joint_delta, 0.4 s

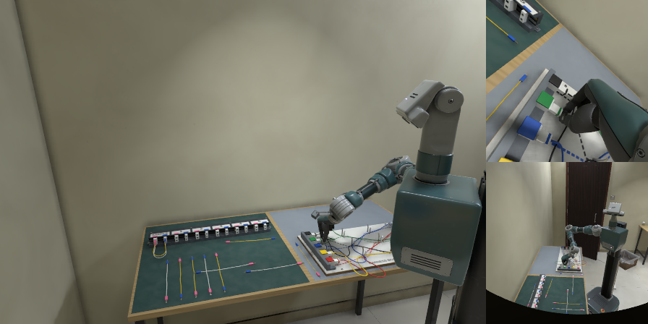R joints 62 72 -94 130 27 -86 112, 409 -289 39, -1 -1 -100, 73 -68 0, 0, tips 16 41 124, 17 51 125, 6 44 64, -10 41 57, -22 41 51. Torso joints 698. Base. Camera 29 849 745, 55 -78 -29, -82 -57 -2

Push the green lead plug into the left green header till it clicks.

R505481507496509493499500t502528487i506472485m500500500r500503499l500500500 B500500500
